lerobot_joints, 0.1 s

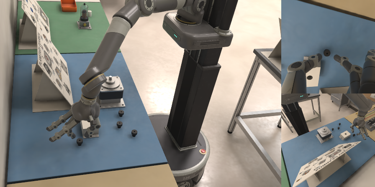R joints -21 77 26 52 -55 59 35, 714 391 65, 16 0 -99, 99 0 16, 36, tips 0 -31 176, 30 121 160, 0 28 178, -30 123 158. Torso joints 885. Base. Camera 960 1364 1044, -37 -72 -59, -92 37 12
{"j1.pos": -21.3, "j2.pos": 76.9, "j3.pos": 26.3, "j4.pos": 51.6, "j5.pos": -55.3, "j6.pos": 59.5, "j7.pos": 34.8, "grip.pos": 24, "thumb_x.pos": 0.0, "thumb_y.pos": -31.1, "thumb_z.pos": 176.0, "index_x.pos": 30.3, "index_y.pos": 121.4, "index_z.pos": 159.9, "middle_x.pos": 0.0, "middle_y.pos": 28.3, "middle_z.pos": 178.0, "ring_x.pos": -30.3, "ring_y.pos": 123.2, "ring_z.pos": 158.4, "t1.pos": 884.5, "forward.pos": 0.0, "left.pos": 0.0, "turn_left.pos": 0.0}

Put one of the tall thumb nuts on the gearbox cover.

{"j1.pos": -21.2, "j2.pos": 76.7, "j3.pos": 26.2, "j4.pos": 52.1, "j5.pos": -55.4, "j6.pos": 59.0, "j7.pos": 35.3, "grip.pos": 24, "thumb_x.pos": 0.0, "thumb_y.pos": -30.9, "thumb_z.pos": 175.4, "index_x.pos": 30.3, "index_y.pos": 125.2, "index_z.pos": 156.2, "middle_x.pos": 0.0, "middle_y.pos": 28.2, "middle_z.pos": 177.8, "ring_x.pos": -30.3, "ring_y.pos": 125.2, "ring_z.pos": 156.4, "t1.pos": 884.5, "forward.pos": 0.0, "left.pos": 0.0, "turn_left.pos": 0.0}
